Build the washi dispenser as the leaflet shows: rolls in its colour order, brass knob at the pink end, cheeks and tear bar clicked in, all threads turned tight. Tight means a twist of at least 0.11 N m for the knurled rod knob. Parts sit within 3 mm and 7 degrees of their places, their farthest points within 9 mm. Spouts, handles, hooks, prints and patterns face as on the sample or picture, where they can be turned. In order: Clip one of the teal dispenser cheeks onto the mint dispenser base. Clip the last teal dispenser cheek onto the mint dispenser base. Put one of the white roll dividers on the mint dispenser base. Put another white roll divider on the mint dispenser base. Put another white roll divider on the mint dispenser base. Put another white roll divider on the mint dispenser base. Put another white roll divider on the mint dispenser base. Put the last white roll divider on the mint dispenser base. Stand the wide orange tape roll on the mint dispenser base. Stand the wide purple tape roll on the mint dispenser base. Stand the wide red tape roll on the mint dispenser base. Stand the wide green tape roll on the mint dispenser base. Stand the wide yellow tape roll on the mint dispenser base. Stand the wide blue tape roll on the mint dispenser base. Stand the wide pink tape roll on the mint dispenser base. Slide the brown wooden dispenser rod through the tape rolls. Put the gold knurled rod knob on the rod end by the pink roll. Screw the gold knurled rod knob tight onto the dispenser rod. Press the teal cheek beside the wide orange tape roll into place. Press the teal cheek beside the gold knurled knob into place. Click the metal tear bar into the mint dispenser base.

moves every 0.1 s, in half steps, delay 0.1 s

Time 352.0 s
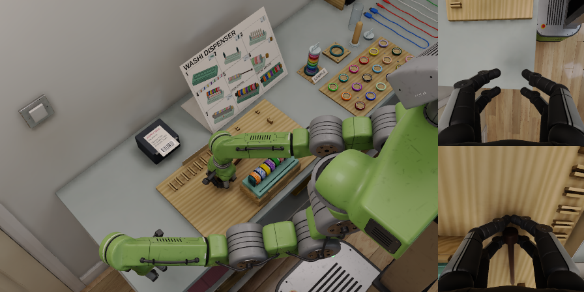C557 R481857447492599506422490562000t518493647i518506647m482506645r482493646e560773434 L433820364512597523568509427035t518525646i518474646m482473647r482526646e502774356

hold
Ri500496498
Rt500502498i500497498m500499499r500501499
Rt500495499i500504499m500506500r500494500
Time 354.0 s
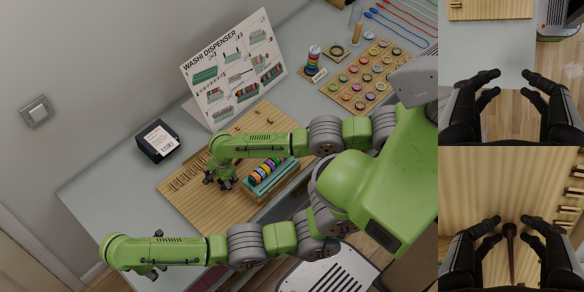C557 R481857447492599506422490562032t518476647i518524647m482525647r482476647e560772434 L433820364512597523568509427035t518525646i518474646m482473647r482526646e502774356

R513498511498500500500
R522496523496500500500t500499500
R528498530496498500500
R528498530496498500500
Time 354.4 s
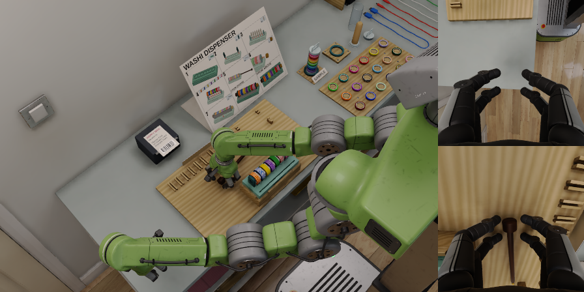C557 R483857450492600505422491562033t518475647i518524647m482525647r482476647e562774436 L433820364512597523568509427035t518525646i518474646m482473647r482526646e502774356

R524500526494498500500
R520500523
R513500513
hold
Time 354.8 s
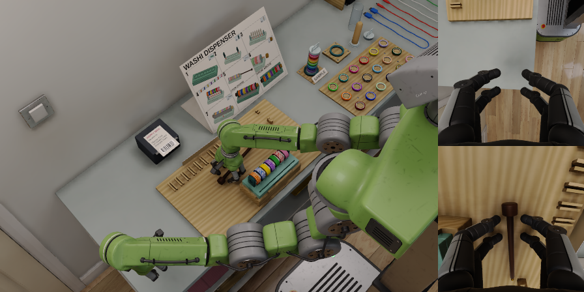C557 R487857455492600502421492561033t518475647i518524647m482525647r482476646e566776439 L433820364512597523568509427035t518525646i518474646m482473647r482526646e502774356

R504500500
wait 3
R504498498t500503500i500497500m500496500r500502501
R504498498498500500500t500505500i500495500m500494500r500504501
Rt500505500i500495500m500494500r500505500
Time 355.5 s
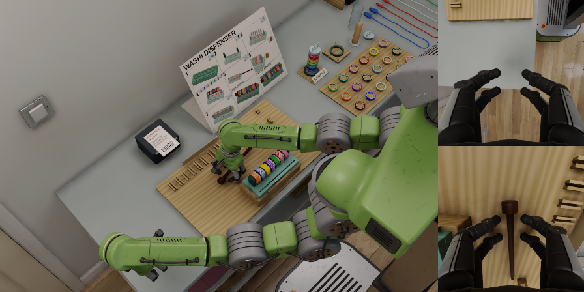C557 R488857455492600502421493561032t518476647i518524647m482524647r482477646e567776439 L433820364512597523568509427035t518525646i518474646m482473647r482526646e502774356

Rt500505500i500495500m500494500r500506500
Rt500505500i500495500m500494500r500506500
Rt500505500i500495500m500494500r500506500
Rt500505500i500495500m500494500r500506500
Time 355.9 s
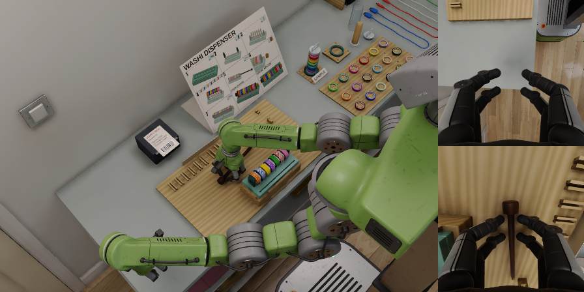C557 R488857455492600501421493561019t518483647i518518647m482517647r482482647e567776439 L433820364512597523568509427035t518525646i518474646m482473647r482526646e502774356

Rt500505500i500494500m500494500r500506500
Rt500505500i500494500m500494500r500506500
Rt500499500i500494500m500499499r500501499
R504500500t500505497i500493496m500491495r500509496
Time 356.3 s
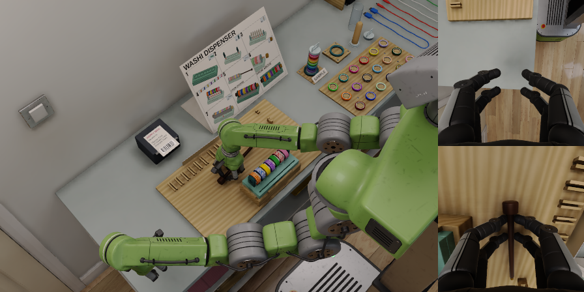C557 R488857455492600501421493561009t518488647i518513647m482512648r482487648e567776439 L433820364512597523568509427035t518525646i518474646m482473647r482526646e502774356

R504498500t500511495i500486493m500483492r500516493
R504480500t500516493i500481490m500478490r500522490
R500460496m500479490
R491442483502502502500t500514494
